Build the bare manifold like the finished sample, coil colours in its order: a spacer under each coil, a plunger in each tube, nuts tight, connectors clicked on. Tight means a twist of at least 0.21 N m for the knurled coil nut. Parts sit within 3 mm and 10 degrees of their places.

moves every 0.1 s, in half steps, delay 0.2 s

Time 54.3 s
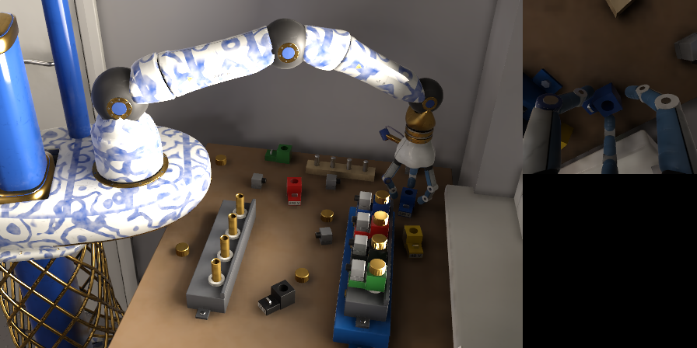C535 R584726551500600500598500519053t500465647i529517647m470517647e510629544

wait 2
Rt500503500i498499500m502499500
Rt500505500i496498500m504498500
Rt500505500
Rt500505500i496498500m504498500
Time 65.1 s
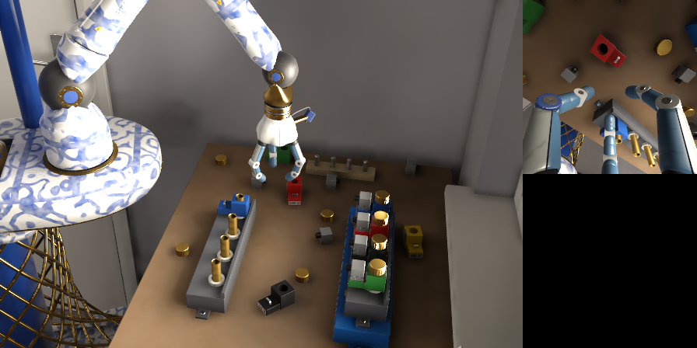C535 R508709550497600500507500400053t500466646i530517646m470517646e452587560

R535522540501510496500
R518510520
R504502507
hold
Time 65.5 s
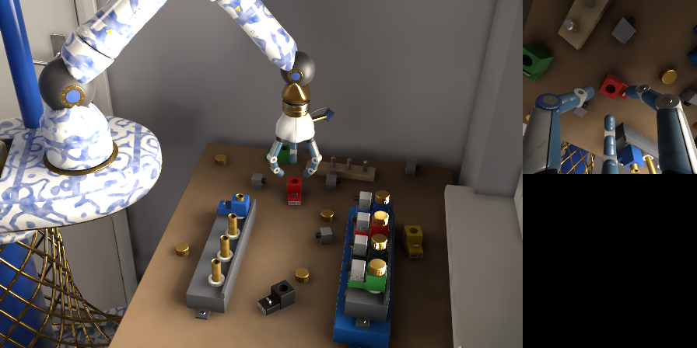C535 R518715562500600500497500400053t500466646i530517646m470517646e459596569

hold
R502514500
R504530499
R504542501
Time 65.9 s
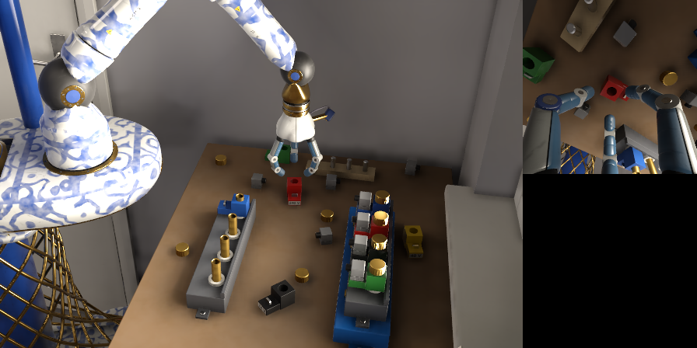C535 R518716562500600500497500400053t500466646i530517646m470517646e459596569

R500544500
R500534500500500500500
R500524500
R500512500
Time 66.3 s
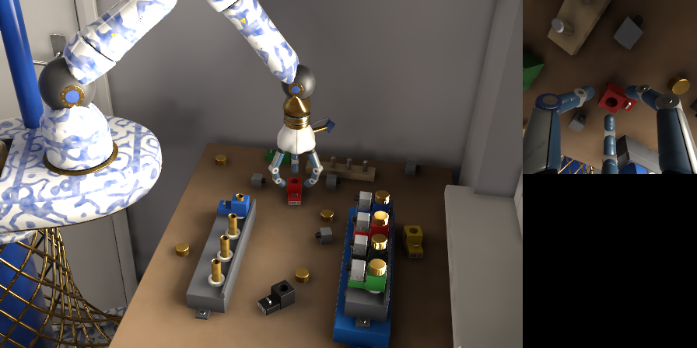C535 R519724562500600500497500400053t500466646i530517646m470517646e463600569

hold
hold
hold
Rt500502500i498499500m502499500
Rt500504500i496498500m504498500
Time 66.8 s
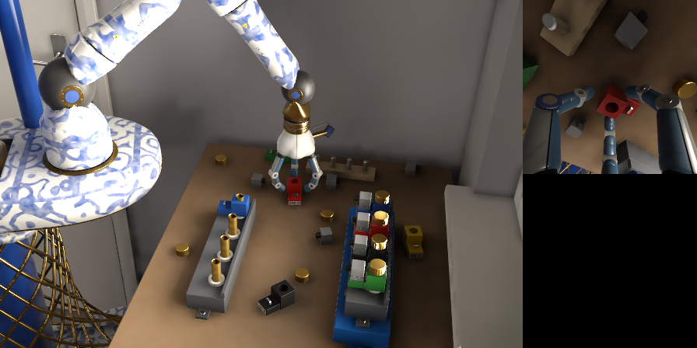C535 R519726562500600500497500400053t500466646i530517646m470517646e464602569

hold
Rt500504500i496498500m504498500
Rt500504500i496498500m504498500
Ri496498500m504498500
Rt500504500i496498500m504498500
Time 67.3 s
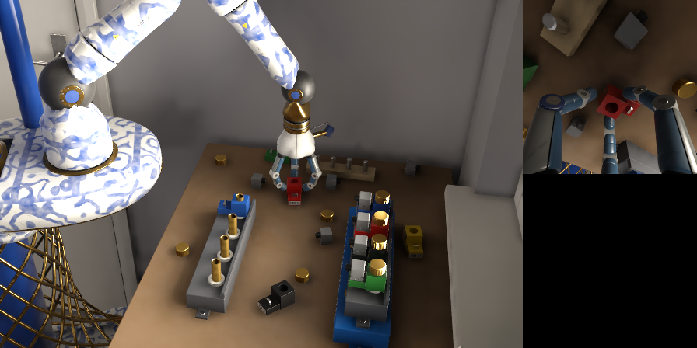C535 R519726562500600500497500400043t500470646i525515646m474515646e464602569

Rt500504500i496498500m499501500
Rt500504501i501500500m499501500
Rt500504501
Rt500504501
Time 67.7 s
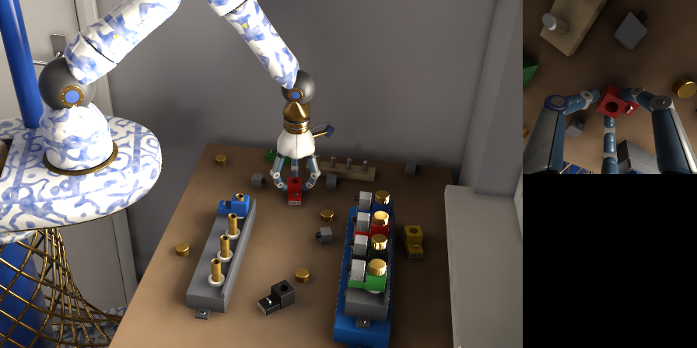C535 R519726562500600500497500400037t500475646i523513647m475514647e464602569

Rt500505500
Rt500506500
Rt500502500i499500500m501499500
Rt500506497i491495497m509495497
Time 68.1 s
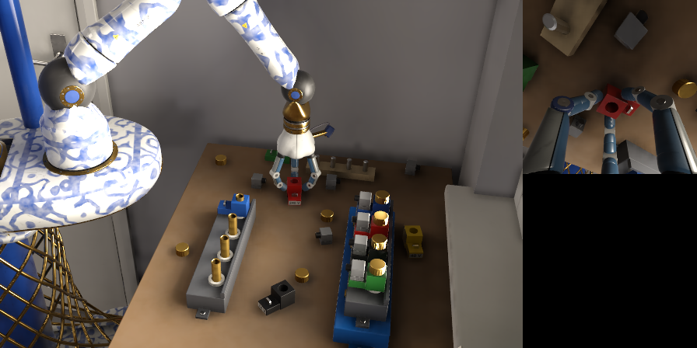C535 R519726562500600500497500400036t500480647i524514647m474515647e464602569

Rt500510495i485492494m515491494
R500498500t500508496i488493495m513493495
R500484498500504500500t500509495i487493494m514493494
R497470495500514500500i487493494m514493494
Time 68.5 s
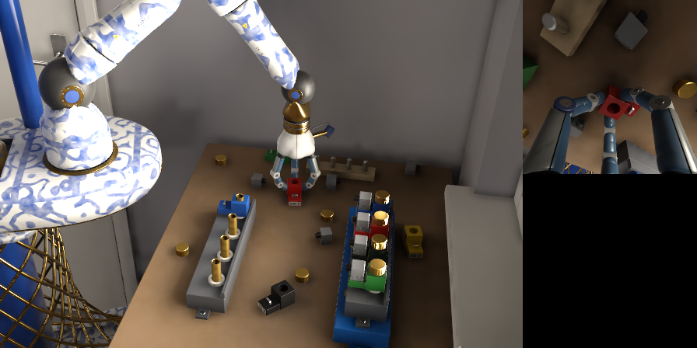C535 R519726562500600500497500400030t500484646i522512646m477513646e464602569

R487458481500532502500i486493494
R477450467500548502500t500509496i485493493m516492493
R469446452500560502500t500510496i483492492m518490492
R463446445499566504500t500511494i481491490m520489490
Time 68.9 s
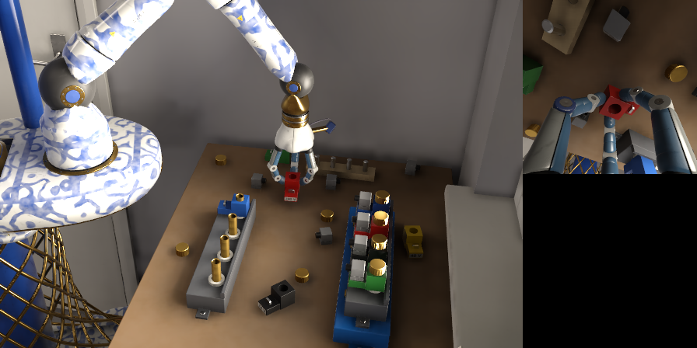C535 R517719559500600500481500402028t500485645i522512646m477513646e462599569

R462448440499566504500
R461450438499564504500t500511494m520490490
R459454436499564504500i481491491
R456458435497564505500
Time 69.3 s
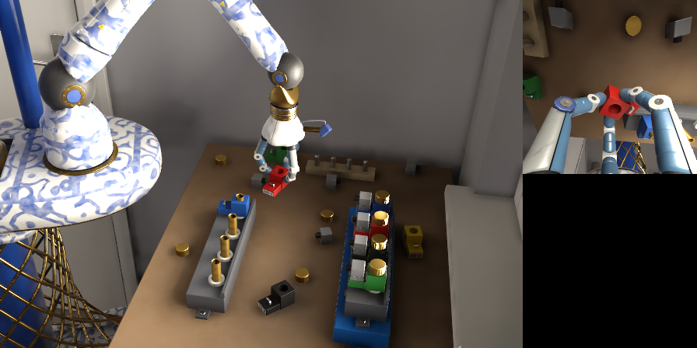C535 R509708548499600501438500421027t500485645i521511645m477512646e454591567

R456462433497564505500
R455466431497564505500
R454472427497564505500
R452482428497562505500
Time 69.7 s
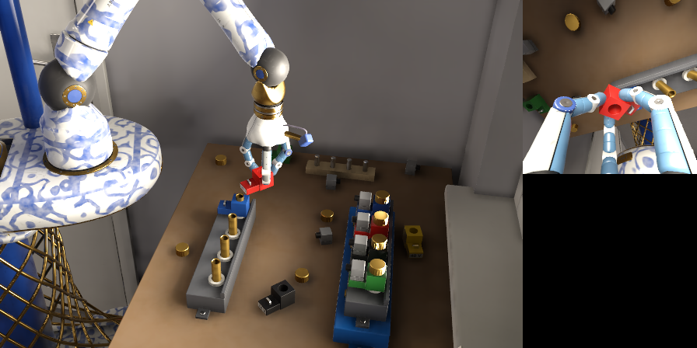C535 R500699534497600501409498458027t500486645i521511645m477512646e448585564

R452498426497560505500
R455512429497552503500
R465520445497538503500t500510495i481492491m520491490
R476522463497522503500
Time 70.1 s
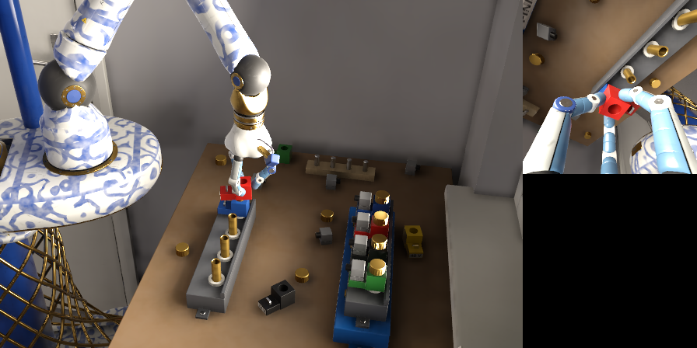C535 R490697518496600502400496502027t500486645i521511645m477512646e446582561

R489514482499510502500
R497504495
hold
hold
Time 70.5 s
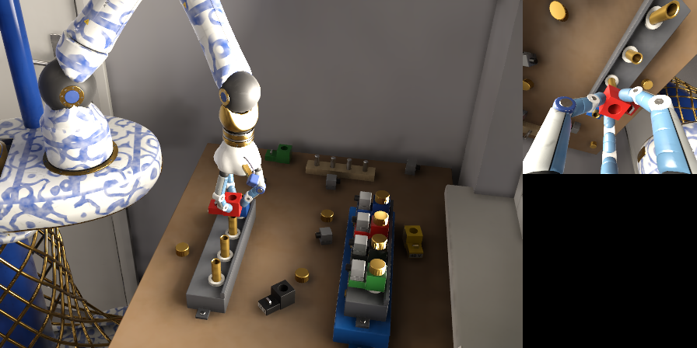C535 R486701511495600502402494517027t500485645i521511645m477512646e449584558

R501504498499500502500
R501508496501500504500
R501510496
R500510498
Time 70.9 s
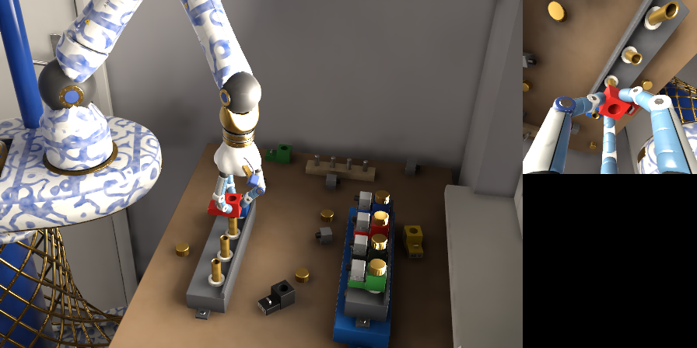C535 R486701511494600501402493517027t500485645i521511645m477512646e450585558

R498512500t500509496i480493491m521491490
R500512500
R500506500
hold
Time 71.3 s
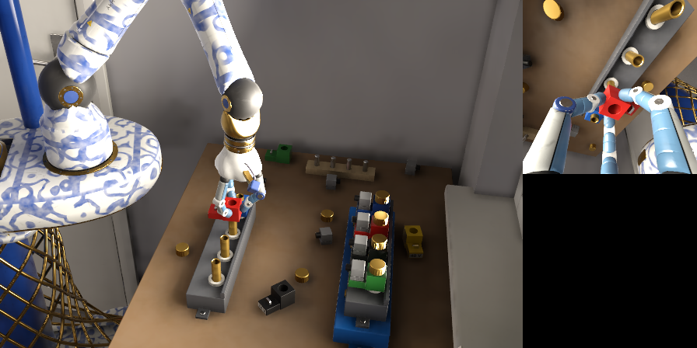C535 R486704511493600502402493517027t500485645i521511645m477512646e452587558

hold
hold
R500514500
R500528500
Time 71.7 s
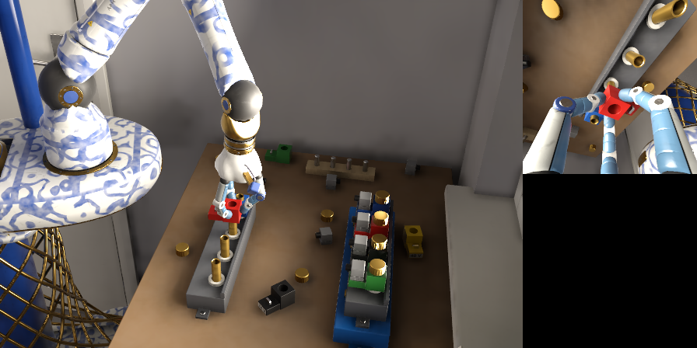C535 R486705511493600502402493517027t500485645i521511645m477512646e453587557

R501536498
R500536500
R500530500
R500522500m522492489
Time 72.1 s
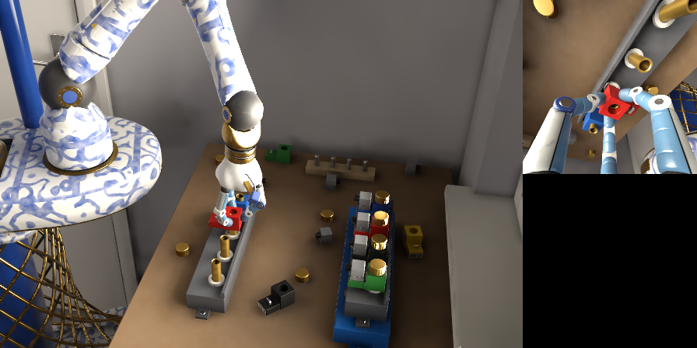C535 R486711511493600502402492517027t500485645i521512645m477512646e456590557

R500510500
R500502500
hold
hold
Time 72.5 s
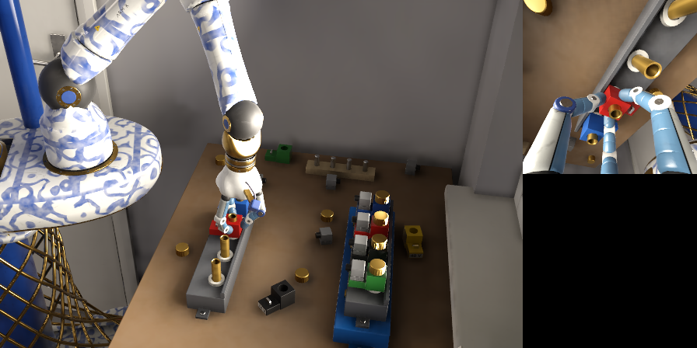C535 R486715511493600502402493517027t500486645i521512645m477512646e459592556

Rt500504498i489496496m512496495
Rt500499500i499500500m501500500
Ri501500500m499500500
Rt500498500i501501500m499501500
Rt500498500i501501500m499501500
Rt500497500i502502500m498501500
Rt500487501i508505500m493505500
Rt500487501
Rt500489501i505503500m496503500
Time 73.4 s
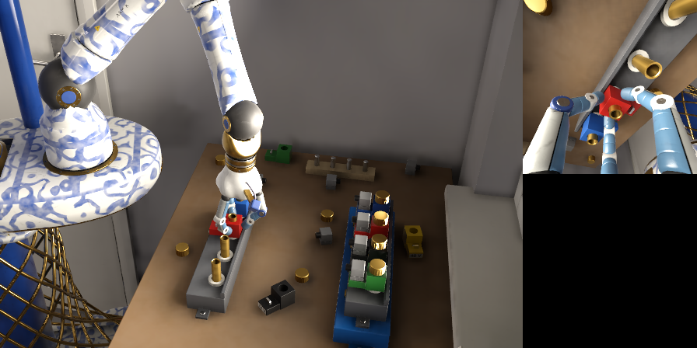C535 R486715511493600502402493517035t500482645i524513646m474514646e459592556

Rt500495501i500501501m500500501
Ri498499500m503499500
Rt500498500
Rt500499500i498499500m502499500
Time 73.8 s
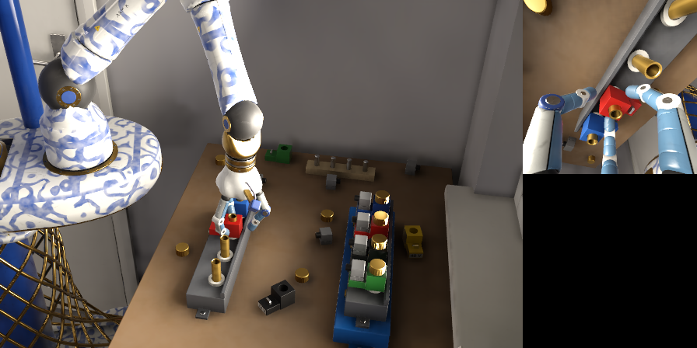C535 R486715511493600502402493517052t500469646i530517646m469518647e459592556

hold
hold
R500478500t500498500i502501500m499501500
R501456498500498500500
R512452482500484498500
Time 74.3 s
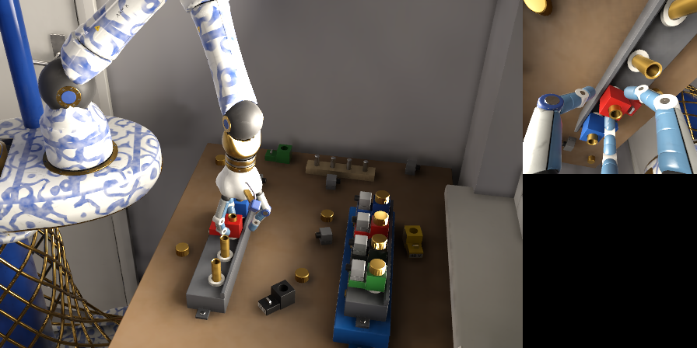C535 R486714511493600502402493517049t500468647i528516646m472517647e459592556

R523462461501468498500m499500500
R539484436501456496500
R551506419500448494500
R558522411500448494500
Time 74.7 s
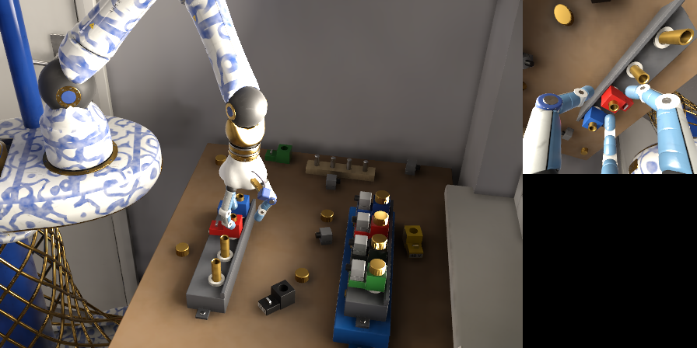C535 R489705505494600501400494501053t500466647i530517646m470517647e455588554

R559530408500450494500
R559534408500454494500
R554536414500460494500
R542532431499470494500
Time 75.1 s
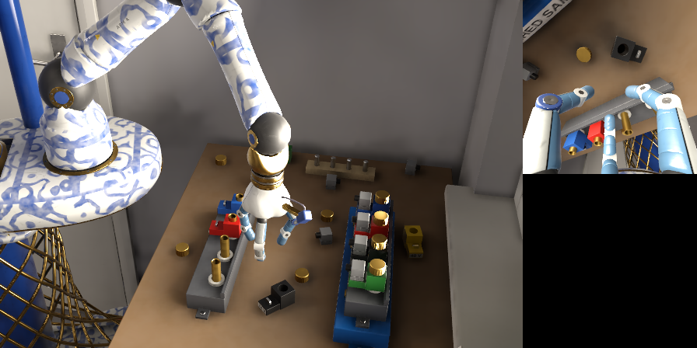C535 R502710486497600500407497464053t500466647i530517646m470517647e464596540

R531524451499480494500
R516512475
hold
hold
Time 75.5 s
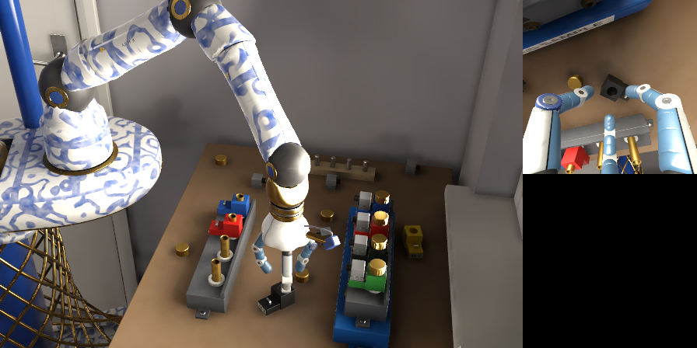C535 R510716473499600500416499446053t500466647i530517646m470517647e470606528

hold
hold
R500522502
R499544504
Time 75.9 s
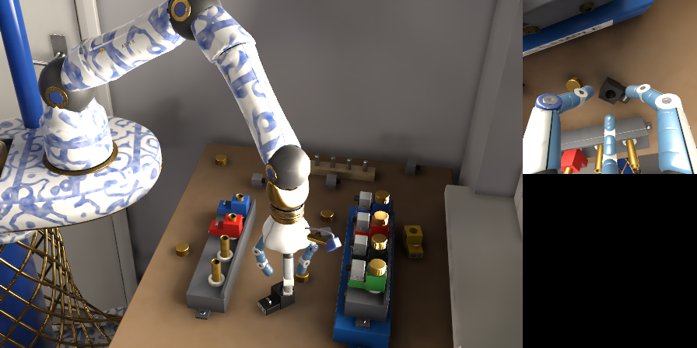C535 R510716473500600500416500446053t500466647i530517646m470517647e470607527

R501548504
R500536502
R500520500
hold
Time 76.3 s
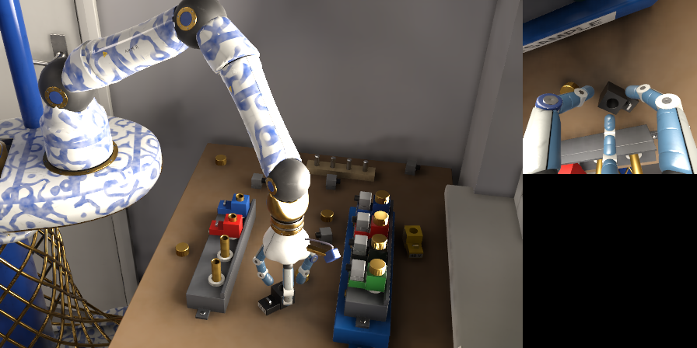C535 R510724474500600500416500446053t500466647i530517646m470517647e472611526

R498500500
R498500500
Rt500503500i498499500m503499500
Rt500505500i496498500m505497500
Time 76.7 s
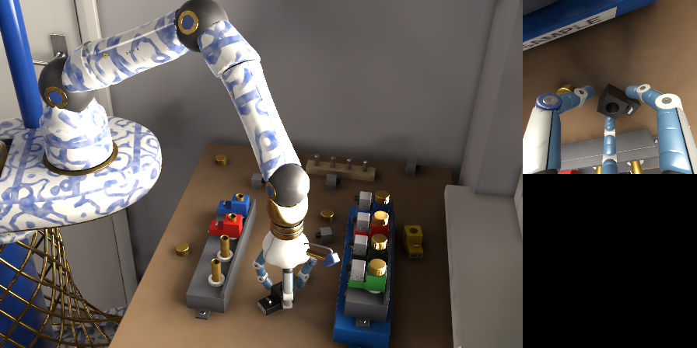C535 R510726474500600500416500446053t500466647i530517646m470517647e472612525

hold
Rt500505500i496498500m504497500
Rt500505500i496498500m505497500
Rt500505500i496498500
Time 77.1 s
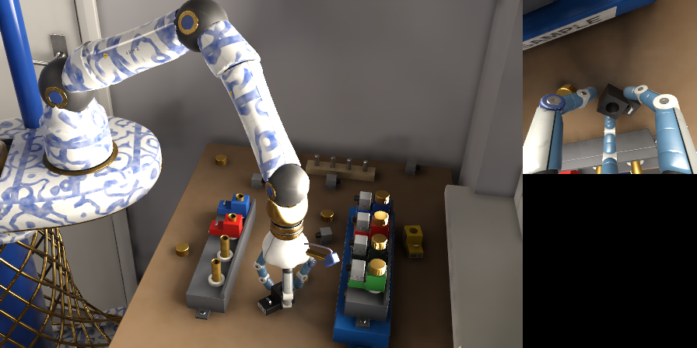C535 R510726474500600500416500446044t500470647i527515646m474515647e472612525

Rt500505500i496498500m501500500
Rt500505500i501500500
Rt500505500
Rt500505500i501501500
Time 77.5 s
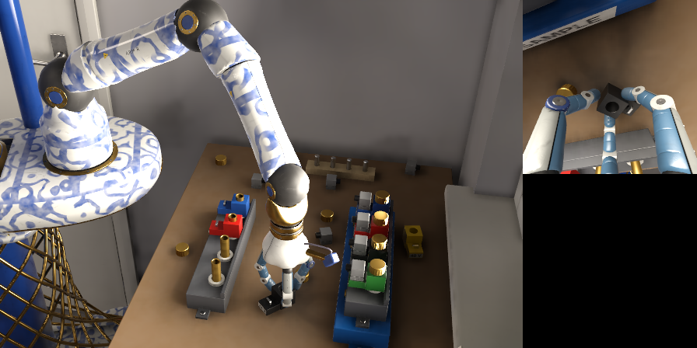C535 R510726474500600500416500446037t500476646i524514647m476513647e472612525

Rt500505500
Rt500501500i498499500m502499499
Rt500504498i492496498m508495497
Rt500505497i490494496m511494496
R500498500t500507496i489494495m512493495
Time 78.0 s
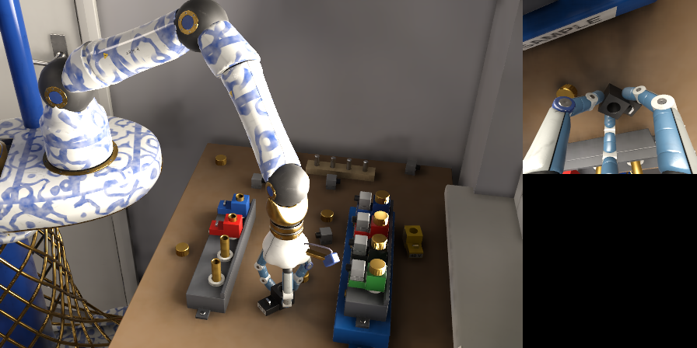C535 R510726474500600500416500446033t500482646i524514647m477513647e472612525

R498482500500504500500t500508496i487493494m514493494
R493464504500510500500t500509496i486493495m515493494
R479446516500524502500i486493494m515493493
R466434527501536504500t500510496i485492494m516492493
R455430534501542504500t500511495i483491492m518491492
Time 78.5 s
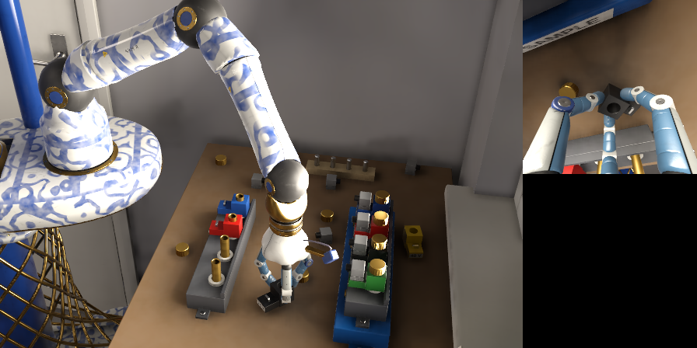C535 R509723474500600500414500449030t500483645i523513646m478512646e471610526

R446432541499544504500t500512494i481490491m520490490
R441438544500546506500t500512494i480490491
R436444548500546506500
R432458549500546506500i480491491
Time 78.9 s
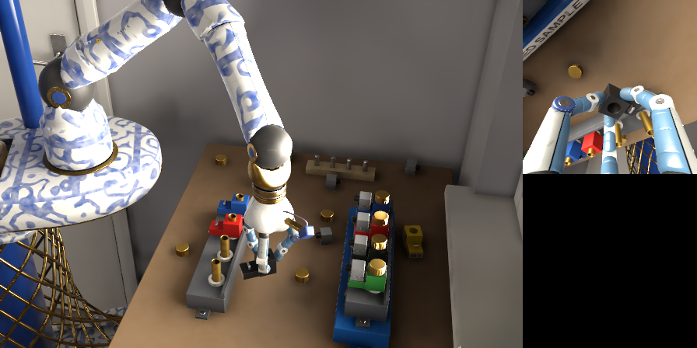C535 R500709481499600500403499476029t500484645i523512646m479512646e464598536

R434474548501542506500
R448494538501532504500
R465508525499520504500
R483510513
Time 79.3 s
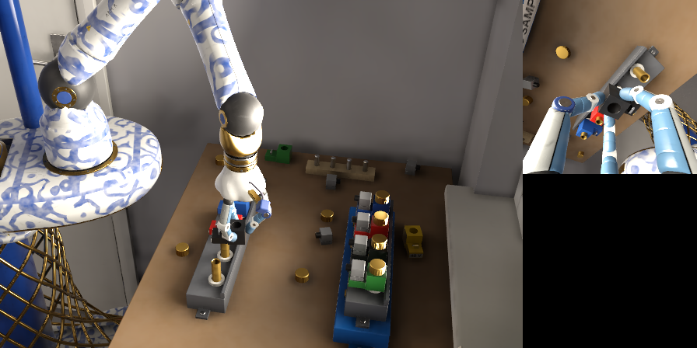C535 R487700491497600501400496508028t500484645i523512646m479512646e455587546

hold
hold
hold
R498502500
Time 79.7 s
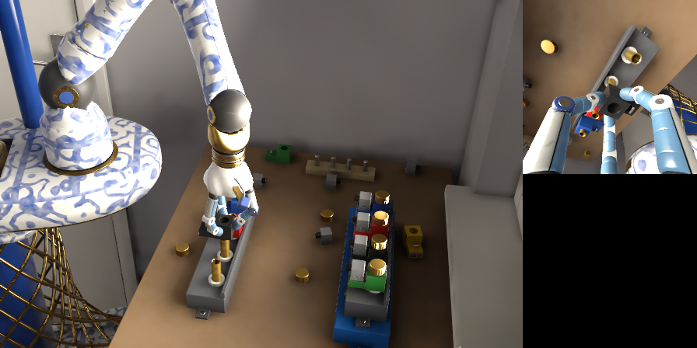C535 R482701494495600500402495517028t500484645i523512646m479512646e453586548

R498506499501502498500
R498508499
R500510500
R500510502i480492491
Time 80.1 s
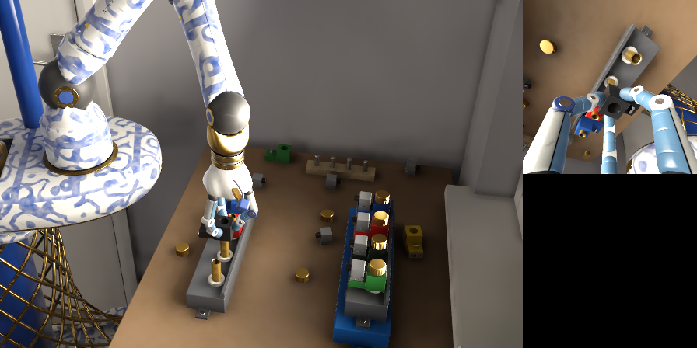C535 R482702494496600501402496518028t500484645i523512646m479512646e454586548

R500510500
R500506498
hold
hold
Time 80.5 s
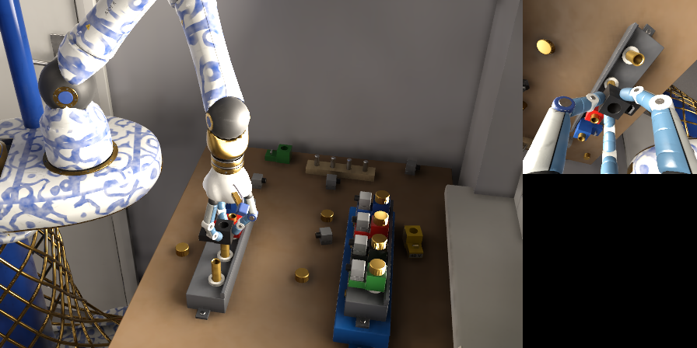C535 R482704494496600501402496518028t500484645i523512646m479512646e455587547

hold
R500512500
R500526500
R500536500
R500538500
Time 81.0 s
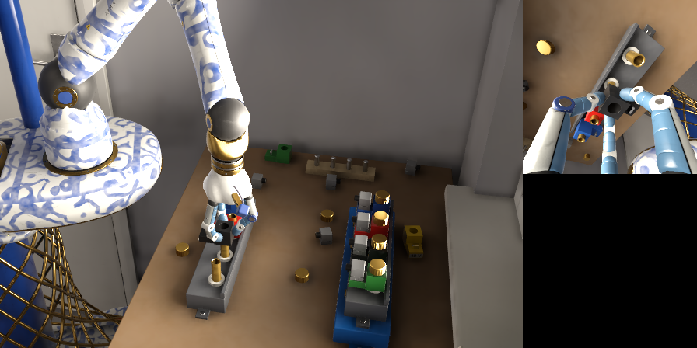C535 R482706494496600501402496518028t500484645i523512646m479512646e456588547

R500530500
R500522500
hold
hold
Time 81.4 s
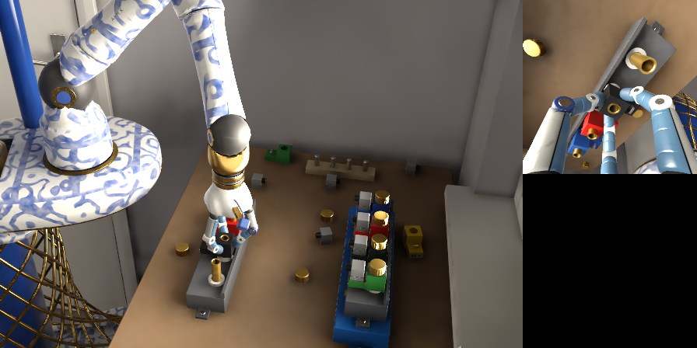C535 R482713494496600501402495518028t500484645i523512646m479512646e460592545

hold
R500500500t500507497i485494494m515493493
Rt500502499i495498498m505498498
Rt500499500i501500500m499500500
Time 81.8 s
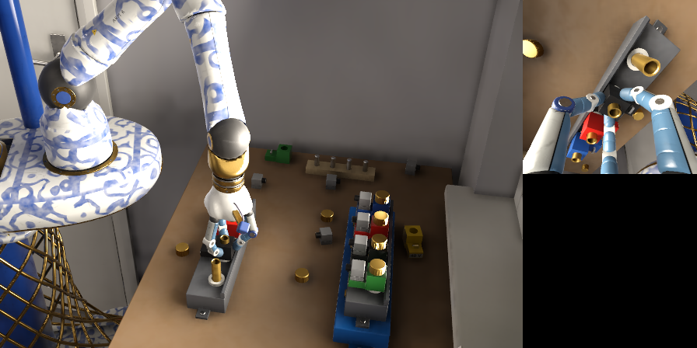C535 R482715494496600501402496518028t500484645i523512646m479512646e460592544

Rt500499500i501501500m499501500
Rt500498500i501501500m499501500
Rt500498500i502501500m499501500
Rt500491500i505503500m495503500
Rt500488501i507505500m493505500
Rt500489501i504503500m495504500
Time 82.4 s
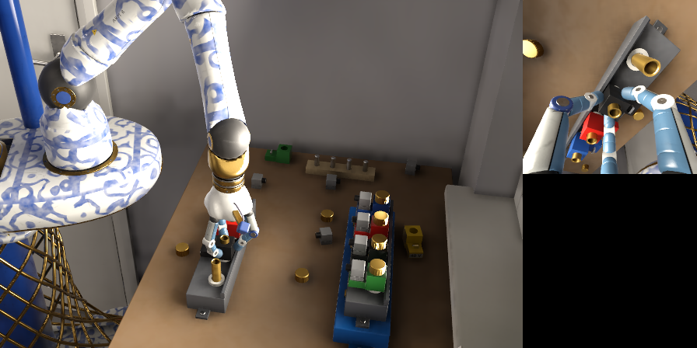C535 R482715494496600501402496518035t500481645i526514646m476513646e460592544

Ri501501500m499501500
Ri498499500
Rt500498500
Rm501500500
hold
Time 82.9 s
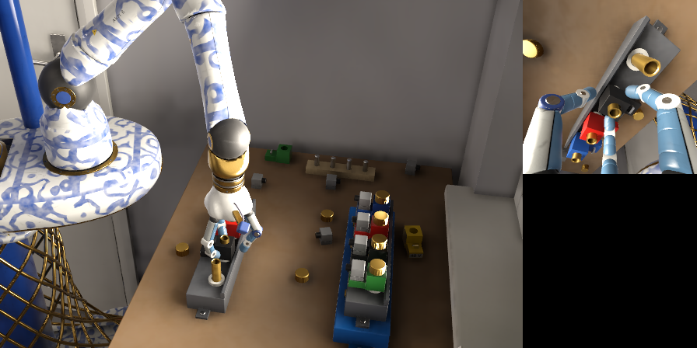C535 R482715494496600501402496518050t500469646i529517646m471516646e460592544

hold
R500478500t500498500i501501500m498501500
R500460502500496500500
R502458510500474500500
R505468519502450500500
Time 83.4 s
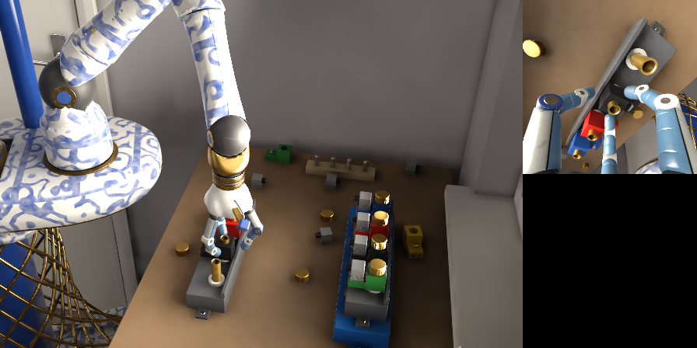C535 R482712494496600501402496517051t500467646i529516646m471517646e460592545

R510476532502430500500
R514484546504420499500
R516488556503414497500
R517492560503414497500
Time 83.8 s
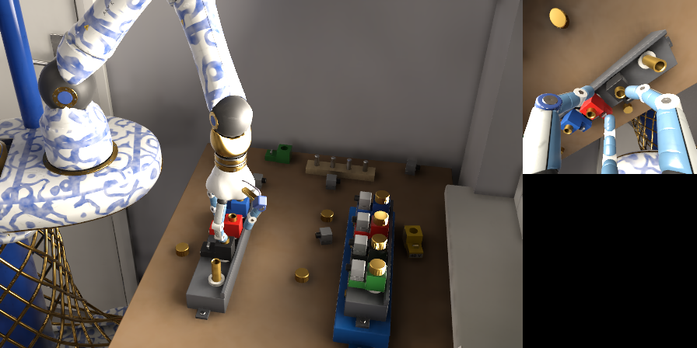C535 R484705499496600500403496478053t500466646i530517646m470517646e453586547

R520494561502414500500
R520498563502416500500
R521498565504416499500
R521500565504418499500
